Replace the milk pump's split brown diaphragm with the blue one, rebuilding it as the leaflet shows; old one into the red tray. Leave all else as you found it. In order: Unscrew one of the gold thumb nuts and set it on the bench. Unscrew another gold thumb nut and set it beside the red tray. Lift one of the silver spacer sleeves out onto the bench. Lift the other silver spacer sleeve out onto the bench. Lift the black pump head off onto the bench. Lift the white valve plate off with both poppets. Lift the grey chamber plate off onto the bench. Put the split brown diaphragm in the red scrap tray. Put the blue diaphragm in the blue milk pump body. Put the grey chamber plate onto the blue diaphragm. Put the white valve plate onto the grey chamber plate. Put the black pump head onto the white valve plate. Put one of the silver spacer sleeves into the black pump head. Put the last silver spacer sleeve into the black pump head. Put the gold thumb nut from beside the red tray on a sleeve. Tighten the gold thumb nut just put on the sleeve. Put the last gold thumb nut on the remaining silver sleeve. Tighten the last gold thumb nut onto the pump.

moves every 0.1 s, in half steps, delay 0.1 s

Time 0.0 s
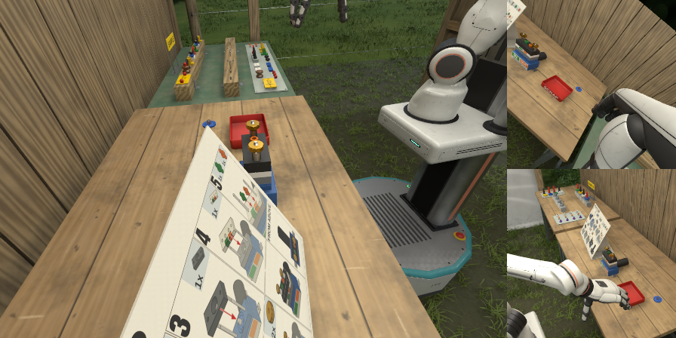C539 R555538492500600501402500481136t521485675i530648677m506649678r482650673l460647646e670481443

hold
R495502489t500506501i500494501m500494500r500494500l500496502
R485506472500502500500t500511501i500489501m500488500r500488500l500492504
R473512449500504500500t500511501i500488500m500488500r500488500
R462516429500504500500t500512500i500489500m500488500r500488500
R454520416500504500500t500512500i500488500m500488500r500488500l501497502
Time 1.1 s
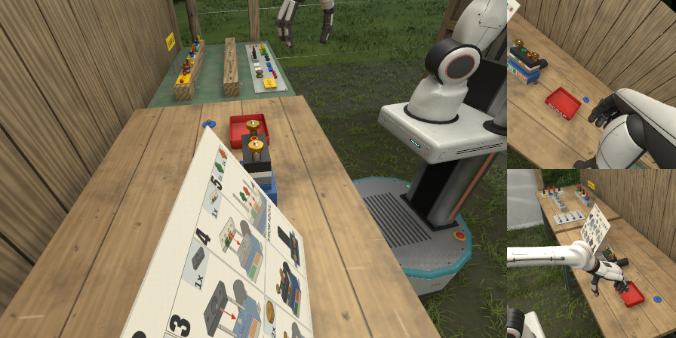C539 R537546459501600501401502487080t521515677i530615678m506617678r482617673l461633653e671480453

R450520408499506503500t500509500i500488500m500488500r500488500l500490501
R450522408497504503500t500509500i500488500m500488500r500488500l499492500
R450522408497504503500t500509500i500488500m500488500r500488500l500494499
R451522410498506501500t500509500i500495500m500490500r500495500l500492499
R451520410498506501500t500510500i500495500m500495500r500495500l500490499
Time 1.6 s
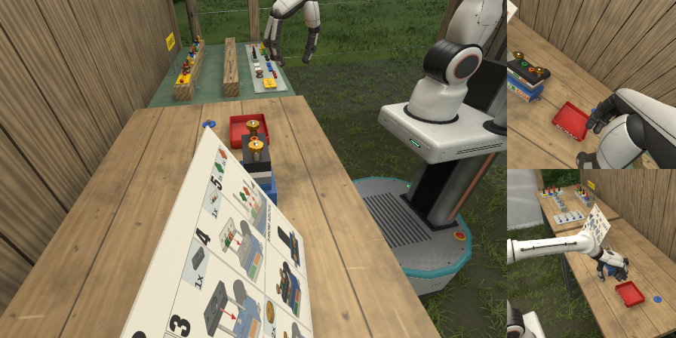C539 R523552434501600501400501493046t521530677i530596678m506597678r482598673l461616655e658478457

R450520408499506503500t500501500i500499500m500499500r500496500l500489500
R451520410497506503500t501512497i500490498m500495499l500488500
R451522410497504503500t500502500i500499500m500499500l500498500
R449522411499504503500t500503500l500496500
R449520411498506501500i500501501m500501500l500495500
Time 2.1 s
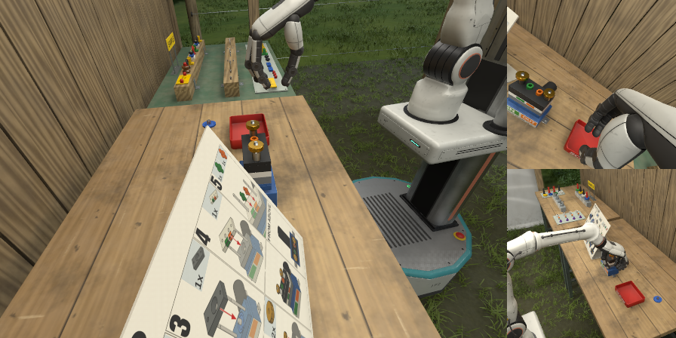C539 R509558409501600501400501498030t522540676i530590678m506592678r482593673l461602655e639479451

R452520412498506501500t501518495i500490497m500495498
R454520417499506503500t500501500i500501500m499500500l500499500
R462516429i500504501m500501501l500499500
R474510450497502503500m500503501
R486504473496502502500
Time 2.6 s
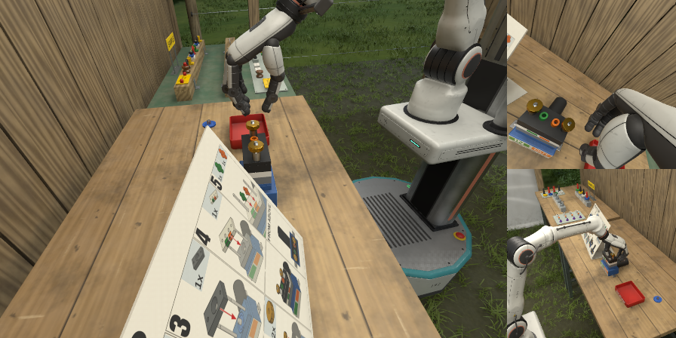C539 R496563386501600501400501503029t522542676i530592678m505592678r482593673l461597655e621486439

R495498494
hold
R502496504
hold
hold
hold
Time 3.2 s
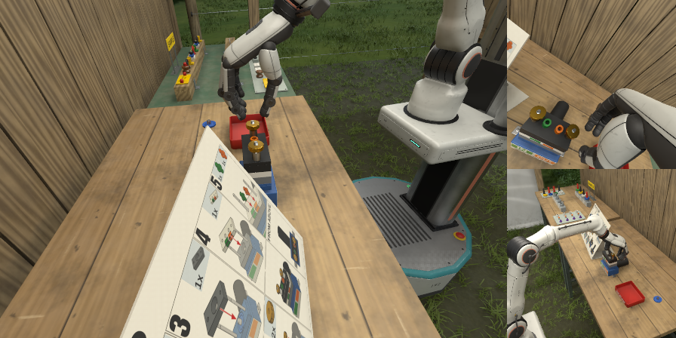C539 R495563384500600500400500503031t522540676i530592678m506593678r482593673l461596655e619487437

R502496505
hold
hold
hold
R500510496
R503520488
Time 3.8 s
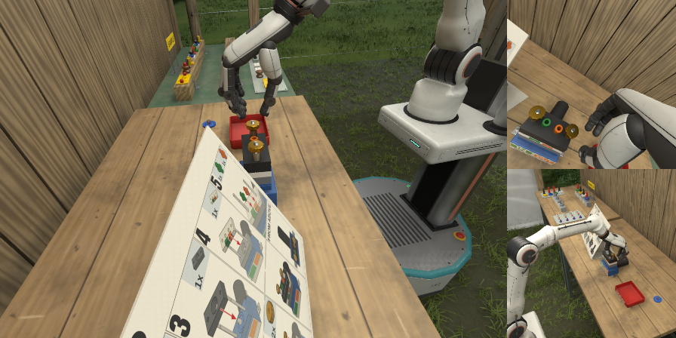C539 R495563384500600500400500503031t522540676i530592678m506593678r482593673l461596655e619487438

R524516489
R541502488
R527492453
R498498413
R479500389i502492498
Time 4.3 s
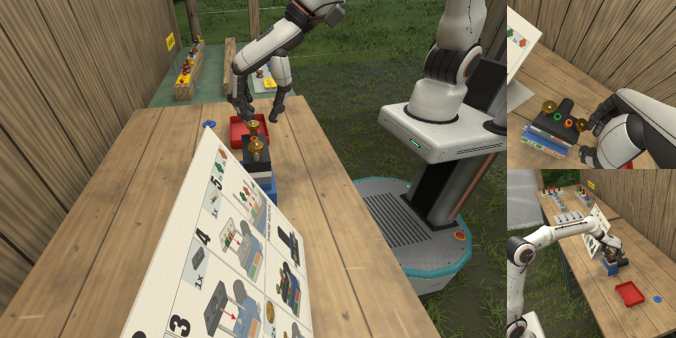C539 R500566380499600500400499504035t522540676i528600680m506593678r482593673l461596655e621487436

R469502406i501487497
R458498479500498500500i500498499m501493498
R450498555m500499500
R470494601i500502501
R509496603
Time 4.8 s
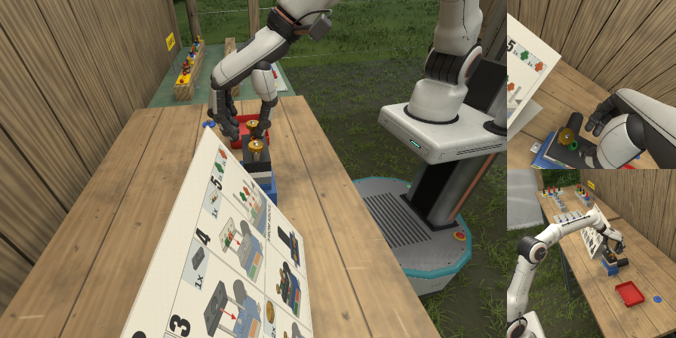C539 R490566367500600501400500504030t522540676i530591677m506592678r482593673l461596655e610495428

R551498576t488502500
R571498536t487510499
R549498463t496504500
R507498413t499501500
R481502388
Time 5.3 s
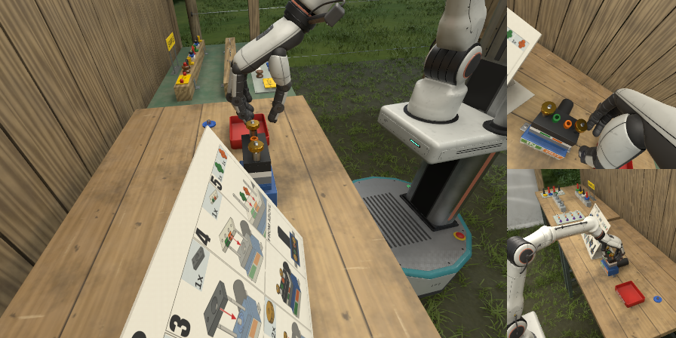C539 R499565380499600500400499504034t522540677i529599679m505593678r482593673l461596655e621487436

R469502406i501488498
R457500478t501499500i500497499m501493498
R451496552i500500499m500499500
R471494598i500502500
R502496602
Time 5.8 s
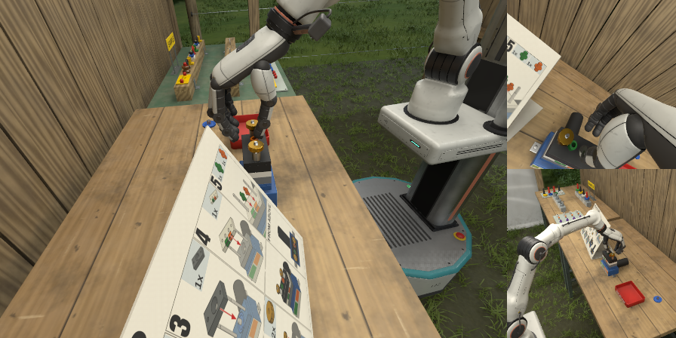C539 R490566367500600501400500504030t521540677i530591678m506592678r482593673l461596655e609495428

R509498575t488502500
R499498542t483512498
Rt494509498
Rt500502499
Rt502499500
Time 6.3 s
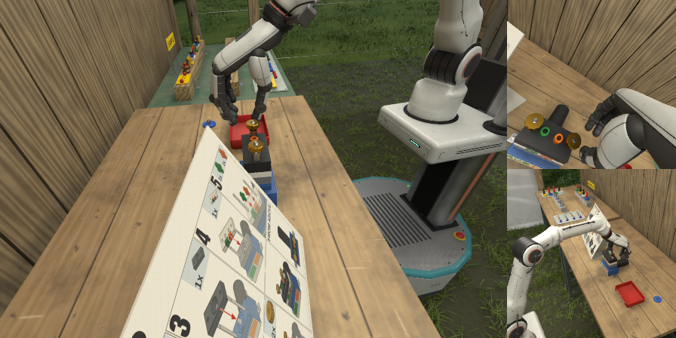C539 R490566382500600500400500504030t519541676i530593678m505593678r482593673l461596655e614490435

hold
R503498501
R502496499
hold
hold
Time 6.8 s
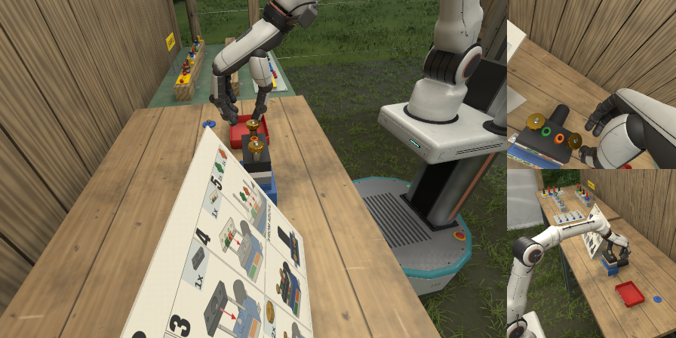C539 R490566381500600500400500503031t521540676i530593678m505593678r482593673l461596655e614490435

hold
R543498503
R577500496
R557496457
R506498416
